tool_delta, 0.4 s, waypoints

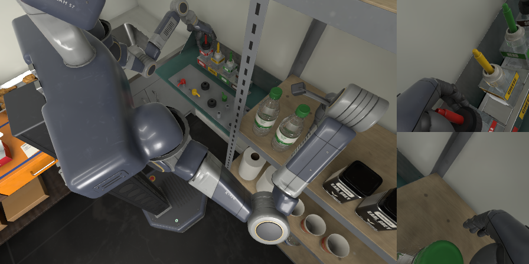R 313 513 310, 0 100 0, 58 0 81, 96, tips 15 -12 123, 21 106 124, 4 106 125, -13 107 122, -28 104 102. L -8 708 931, -1 100 0, -98 -1 -20, 46, tips 15 -16 125, 24 -77 126, 6 -77 126, -10 -41 57, -22 -41 51. Base. Camera 1744, -6 87 49, 100 7 0

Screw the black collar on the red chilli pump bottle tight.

R499500500500500500500 L500499500500501408501t500500500i500500500m500499500r500501504l500502504 B500500500
